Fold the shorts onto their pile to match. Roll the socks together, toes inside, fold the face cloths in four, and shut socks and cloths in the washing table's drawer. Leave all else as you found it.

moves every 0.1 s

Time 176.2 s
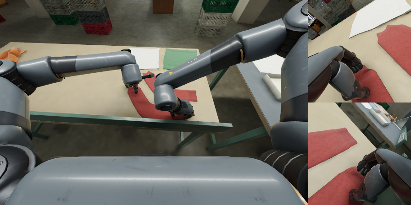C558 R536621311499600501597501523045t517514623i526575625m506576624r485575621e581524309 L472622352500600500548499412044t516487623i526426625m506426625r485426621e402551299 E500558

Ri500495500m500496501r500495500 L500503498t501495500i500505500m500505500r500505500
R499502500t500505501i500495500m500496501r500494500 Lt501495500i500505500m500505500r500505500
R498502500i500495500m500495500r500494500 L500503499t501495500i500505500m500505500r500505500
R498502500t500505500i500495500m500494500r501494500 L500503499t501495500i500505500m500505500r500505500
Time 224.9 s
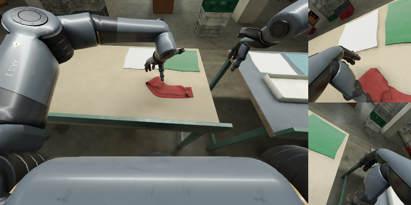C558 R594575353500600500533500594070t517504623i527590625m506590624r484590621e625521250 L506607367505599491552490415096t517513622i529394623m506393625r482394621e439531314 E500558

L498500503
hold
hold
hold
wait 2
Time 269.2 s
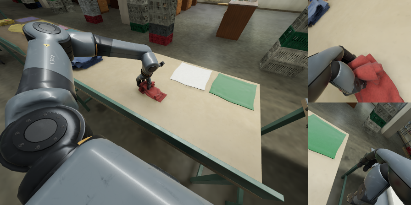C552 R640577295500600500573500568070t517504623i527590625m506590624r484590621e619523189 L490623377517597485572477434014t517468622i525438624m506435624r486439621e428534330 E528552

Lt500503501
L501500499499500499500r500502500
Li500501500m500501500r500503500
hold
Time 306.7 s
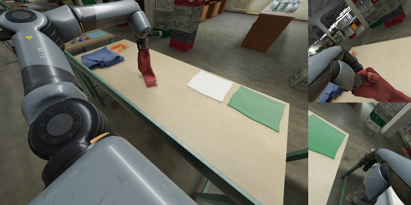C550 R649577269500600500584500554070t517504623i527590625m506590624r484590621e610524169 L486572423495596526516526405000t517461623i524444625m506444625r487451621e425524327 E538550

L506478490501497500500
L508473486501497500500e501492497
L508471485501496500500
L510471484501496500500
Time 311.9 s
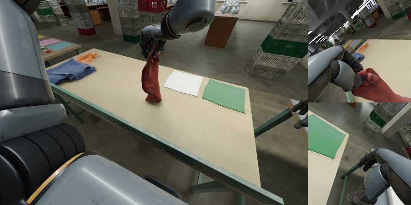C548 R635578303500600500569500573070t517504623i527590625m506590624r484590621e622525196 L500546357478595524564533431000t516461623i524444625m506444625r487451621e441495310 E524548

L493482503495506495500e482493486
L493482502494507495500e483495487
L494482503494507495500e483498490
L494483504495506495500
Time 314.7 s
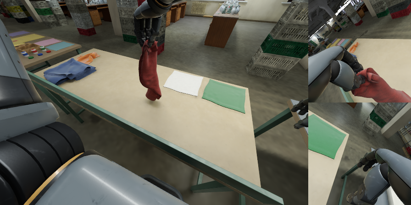C548 R635578303500600500569500573070t517504623i527590625m506590624r484590621e622525196 L497535359490598515557518420000t516461623i524444625m506444625r487451621e431494304 E524548

hold
hold
hold
hold
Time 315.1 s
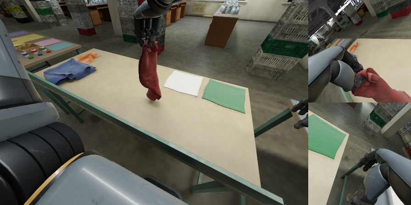C548 R635578303500600500569500573070t517504623i527590625m506590624r484590621e622525196 L497535359490598515557518420000t516461623i524444625m506444625r487451621e431494304 E524548

hold
L500501500500505500500
L501501500500509500500
L500501500500511500500
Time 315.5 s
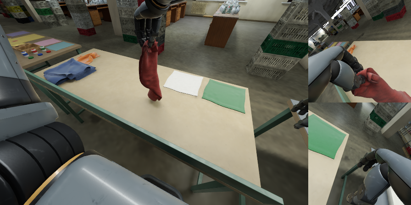C548 R635578303500600500569500573070t517504623i527590625m506590624r484590621e622525196 L498536359491598516550518415000t517461623i524444625m506444625r487451621e429494304 E524548

L500501500500513500500
L501502500500514500500
L502502500500514500500
L502502500500515500500
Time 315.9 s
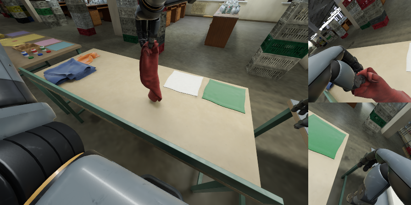C548 R635578303500600500569500573070t517504623i527590625m506590624r484590621e622525196 L498536359494598517533518407000t517461623i524444625m506445625r487451621e423497303 E524548

L501502501500515500500
L501502501500515500500
L501502500500515500500
L501502500500515500500
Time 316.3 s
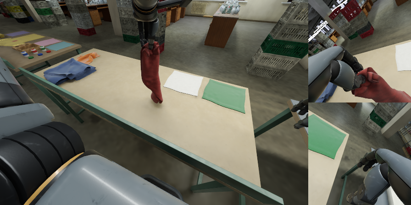C548 R635578303500600500569500573070t517504623i527590625m506590624r484590621e622525196 L499538359498598518508518402000t517461623i524444625m506445625r487451621e416502302 E524548

L501502500500516500500
L501501501500515500500
L501501501500514499500
L501502500500514499500
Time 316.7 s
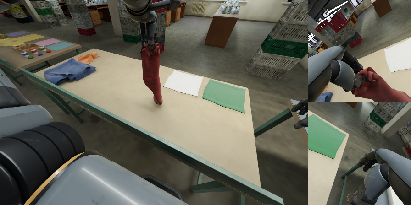C548 R635578303500600500569500573070t517504623i527590625m506590624r484590621e622525196 L500538359503598518486518403000t517461623i524444625m506445625r487451621e411507300 E524548

L501502500500513500500
L501502501500512500500
L501501501500511500500
hold
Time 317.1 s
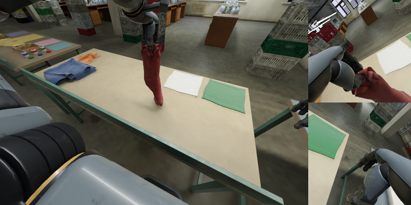C548 R635578303500600500569500573070t517504623i527590625m506590624r484590621e622525196 L501539359505598517469518406000t518461623i524444625m506445625r487451621e407511299 E524548

L500500500500502500500
Lr500501500
hold
hold
hold
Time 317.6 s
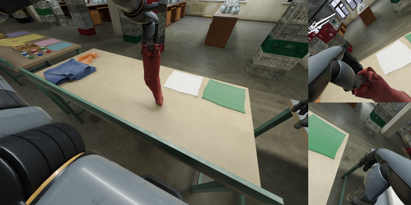C548 R635578303500600500569500573070t517504623i527590625m506590624r484590621e622525196 L501539359505598517469518407000t518461623i524444625m506445625r487452621e406511299 E524548

hold
hold
hold
hold
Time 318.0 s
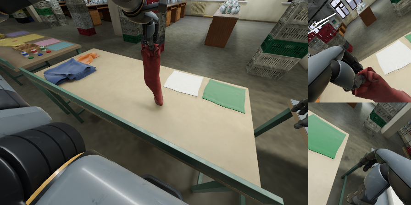C548 R635578303500600500569500573070t517504623i527590625m506590624r484590621e622525196 L501539359505598517469518407000t518461623i524444625m506445625r487452621e406511299 E524548

hold
hold
L492504504500499500500
L485509508
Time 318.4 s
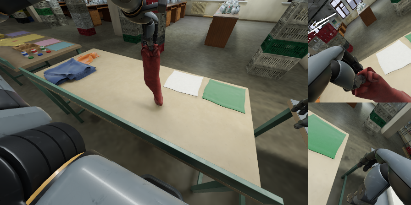C548 R635578303500600500569500573070t517504623i527590625m506590624r484590621e622525196 L499540360505598517469518407000t518461623i524444625m506445625r487452621e406512299 E524548

L481512510500499500500
L480513510499498500500
L480515510500498500500
L480516511500498500500
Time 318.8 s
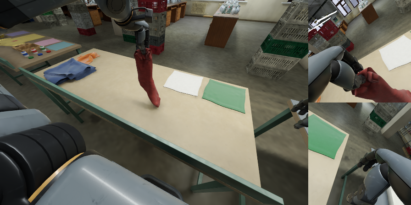C548 R635578303500600500569500573070t517504623i527590625m506590624r484590621e622525196 L491545365505598517472518406000t518461623i524444625m506445625r487452621e401517296 E524548

L480518511500497500500
L480519511500497500500
L480520510500497500500
L481520510500497500500
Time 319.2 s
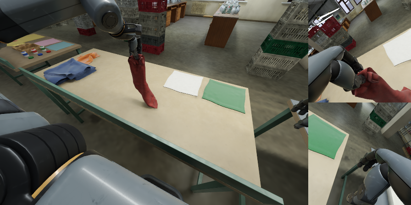C548 R635578303500600500569500573070t517504623i527590625m506590624r484590621e622525196 L483553369505598517475518405000t518461623i524444625m506445625r487452621e397522293 E524548

L482521510500498500500
L482521510500498500500
L484521509500497500500
L485521508500497500500
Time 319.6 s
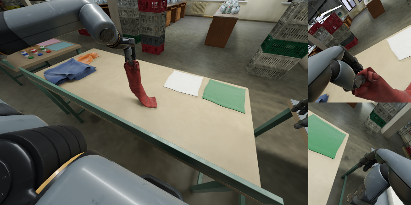C548 R635578303500600500569500573070t517504623i527590625m506590624r484590621e622525196 L475563374504598517480518404000t518461623i524444625m506445625r487452621e394526290 E524548

L487520507500498500500
L489517506500498501500
L494510503
hold
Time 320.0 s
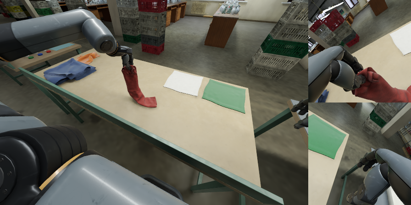C548 R635578303500600500569500573070t517504623i527590625m506590624r484590621e622525196 L470570376503598517482517403000t518461623i524444625m506445625r487452621e393527289 E524548

hold
hold
hold
L494504505500498500500
L489509510500496500500
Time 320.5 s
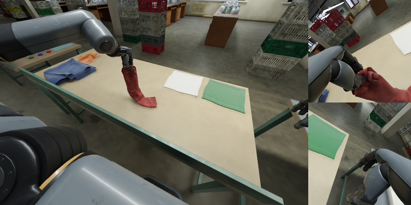C548 R635578303500600500569500573070t517504623i527590625m506590624r484590621e622525196 L469571377503598517483517403000t518461623i524444625m506445625r487452621e393527289 E524548

L486512513500495499500
L485513515501495500500
L484514515501494500500
L484514515500494500500
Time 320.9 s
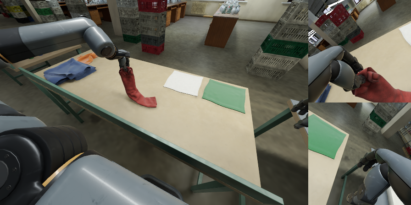C548 R635578303500600500569500573070t517504623i527590625m506590624r484590621e622525196 L463577383502598518491518402000t517461623i524444625m506445625r487452621e394527290 E524548

L484513515500494500500
L485513515500494500500
L486512513500494500500
L488510511500495500500
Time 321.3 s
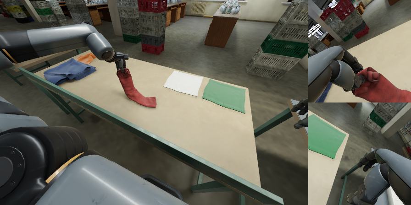C548 R635578303500600500569500573070t517504623i527590625m506590624r484590621e622525196 L456583390500598517500517402000t517461623i524444625m506445625r487452621e395527292 E524548

L493505507
hold
L500500499
hold
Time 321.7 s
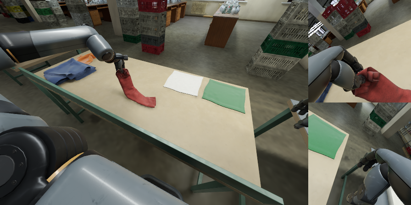C548 R635578303500600500569500573070t517504623i527590625m506590624r484590621e622525196 L454584391500598517503517402000t517461623i524444625m506445625r487452621e395526293 E524548

hold
L498505505500498500500
L495512510500496500500
L495516512500494500500
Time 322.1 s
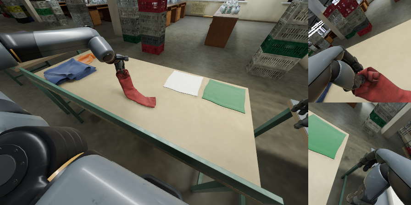C548 R635578303500600500569500573070t517504623i527590625m506590624r484590621e622525197 L453586393500598517505517402000t517461623i524444625m506445625r487452621e397526295 E524548

L494517513500494500500
L494517514501494500500
L494518514501493500500
L495519514500493500500
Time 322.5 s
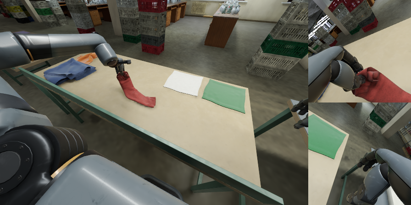C548 R635578303500600500569500573070t517504623i527590625m506590624r484590621e622525196 L450594400498598518515518403000t517461623i524444625m506445625r487452621e401525301 E524548

L495520514500493501500e514497517
L496520514501494501500e516496518
L497520514501494500500
L497520513501494500500
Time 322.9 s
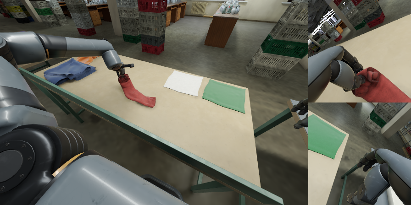C548 R635578303500600500569500573070t517504623i527590625m506590624r484590621e622525196 L448604406496598518525518405000t517461623i524444625m506445625r487452621e407524309 E524548

L497520512502494500500
L498519512502495501500
L499519512501495501500
L499517511501495500500
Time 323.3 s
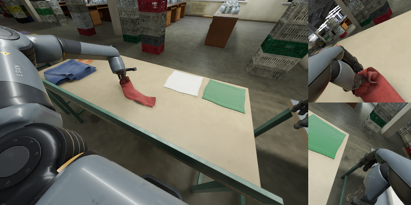C548 R635578303500600500569500573070t517504623i527590625m506590624r484590621e622525196 L447613411493598519532520407000t516461623i524444625m506445625r487452621e414526316 E524548

L499515509502496500500
L499508505
hold
hold
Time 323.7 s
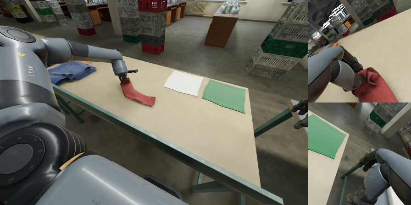C548 R635578303500600500569500573070t517504623i527590625m506590624r484590621e622525196 L447617414493598520536521409000t516461623i524444625m506445625r487452621e417528318 E524548

L500500499
hold
hold
hold
L499500500
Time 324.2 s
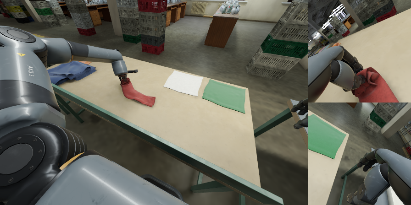C548 R635578303500600500569500573070t517504623i527590625m506590624r484590621e622525196 L447617414493598520536521409000t516461623i524444625m506445625r487452621e417528318 E524548

hold
L500500500
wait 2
L502500496502499501500
L503500492505498503500
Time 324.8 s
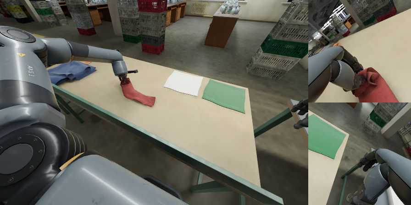C548 R635578303500600500569500573070t517504623i527590625m506590624r484590621e622525196 L447617413492597521536523409000t516461623i524444625m506445625r487452621e417528318 E524548

L504499491507498504500
L505499490508499503500
L505500490509499503500
L505500490509498504500
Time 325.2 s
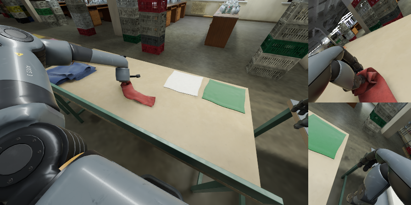C548 R635578303500600500569500573070t517504623i527590625m506590624r484590621e622525196 L449616409487594532536535414000t516460623i524444625m506444625r487452621e416527318 E524548

L505500489509499504500i498521490e505499503
L505501489510499504500
L505501490510500504500
L504503490509500504500
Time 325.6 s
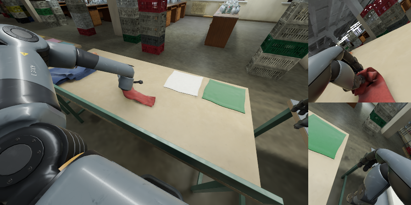C548 R635578303500600500569500573070t517504623i527590625m506590624r484590621e622525196 L451616405481587545535549420000t516460623i524444625m506444626r487452621e418528319 E524548

L504503490509500504500
L505504491509500504500m500514493
L505504491508499504500
L504505492508499504500
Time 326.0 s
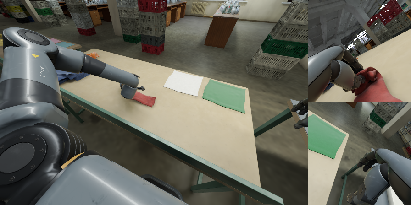C548 R635578303500600500569500573070t517504623i527590625m506590624r484590621e622525196 L453617401476579556532561428000t516460623i524444625m506444626r487452621e421530322 E524548

L503507493506498503500e513507509
L503508494504497502500e514506509
L502505496
hold
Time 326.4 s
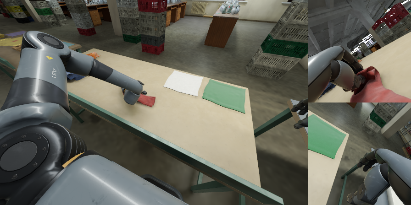C548 R635578303500600500569500573070t517504623i527590625m506590624r484590621e622525196 L454620399472574561532567433000t516460623i524444625m506444626r487452621e426532325 E524548

L500500499500499500500
hold
hold
L500499500497500499500m500513493
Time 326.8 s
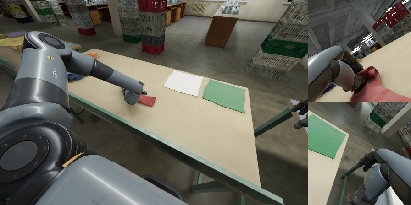C548 R635578303500600500569500573070t517504623i527590625m506590624r484590621e622525196 L454620399471574560532567433000t516460623i524444625m506444626r487452621e426532326 E524548

L500498500495500497500t503480491i499512495m500505496r499493501
L500498499494500497500t501505500i501493500m500490499r498479502
L500498499493500497500t501523501i502481500m500483499r497470501
L500498499493500497500t501527501i502478499m500485499r498480499
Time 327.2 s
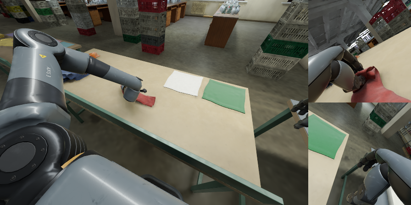C548 R635578303500600500569500573070t517504623i527590625m506590624r484590621e622525196 L454620398474580553535559428012t517465623i525438625m506436625r486434623e423530323 E524548

L500498499493500497500m500485500r499492498
L501498498492501496500t500509500i501493500m500492500r500496498
L502498496490501495500t500501500
L501499495489500495500m500499500
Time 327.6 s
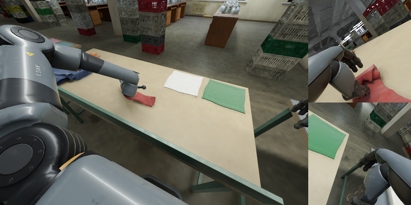C548 R635578303500600500569500573070t517504623i527590625m506590624r484590621e622525196 L454619397480588543538548421047t517485623i526421625m506422625r485423621e419528320 E524548

L501498496490500495500i500501500
L502499496492500495500
L502499497494500497500
L501499497494500498500
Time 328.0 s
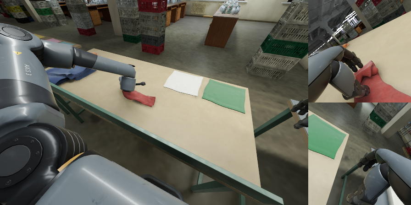C548 R635578303500600500569500573070t517504623i527590625m506590624r484590621e622525196 L456619395485594532540535415046t517484623i526422625m506422625r485422621e416526318 E524548

L501499497495500497500
L501500497495500497500
L501500496495500498500
L501499496495500498500
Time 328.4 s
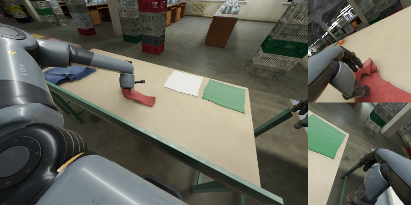C548 R635578303500600500569500573070t517504623i527590625m506590624r484590621e622525196 L456619393489596524542527413046t517484623i526422625m506422625r485422621e415526316 E524548

L501499497495500498500
L501500498497500498500
hold
hold
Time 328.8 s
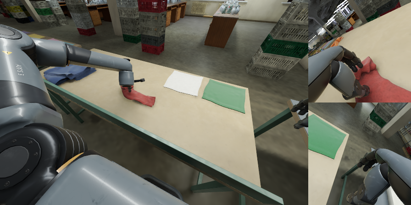C548 R635578303500600500569500573070t517504623i527590625m506590624r484590621e622525196 L457619392491598520542521412046t517484623i526422625m506422625r485422621e414525315 E524548

hold
L500494504497500499500
L499489508493501497500
L498489511492502496500
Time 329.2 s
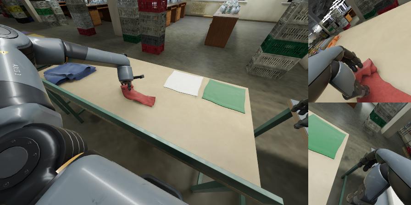C548 R635578303500600500569500573070t517504623i527590625m506590624r484590621e622525196 L456616394494599513542514410046t517484623i526422625m506422625r485422621e413525315 E524548

L497492514491501496500
L494494517490501496500
L492496520490501496500
L490497521490501495500
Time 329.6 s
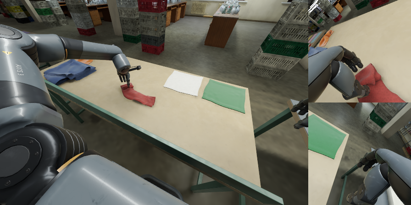C548 R635578303500600500569500573070t517504623i527590625m506590624r484590621e622525196 L454614401500600498541498409046t517484623i526422625m506422625r485422621e414526316 E524548

L490499519490501495500
L492500515490501495500
L495502511490500495500
L496506508490500495500
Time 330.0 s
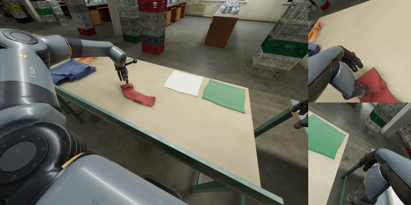C548 R635578303500600500569500573070t517504623i527590625m506590624r484590621e622525196 L451614407508598482540481410046t517484623i526422625m506422625r485422621e417529319 E524548

L497510506490501495500
L498512504491500496500
L499513502493500497500
L499514501495500498500
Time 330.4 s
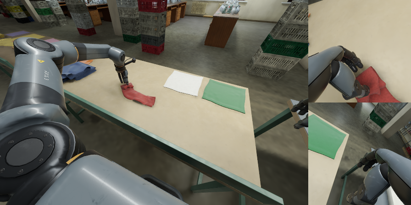C548 R635578303500600500569500573070t517504623i527590625m506590624r484590621e622525196 L451620408513594470538467413046t517484623i526422625m506422625r485422621e421535323 E524548

L499514500497500498500
L500509500
L500503500500500500500
hold
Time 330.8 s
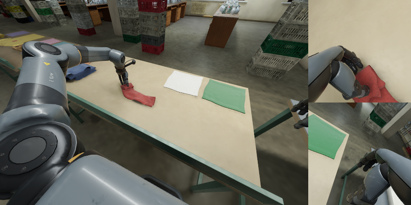C548 R635578303500600500569500573070t517504623i527590625m506590624r484590621e622525196 L451623408514594468537465414046t517484623i526422625m506422625r485422621e422538324 E524548

hold
L501500498t499496500i500504500m500504500r500504500
L501501497t499495500i500505500m500505500r500505500
L501501497498500499500m500505500
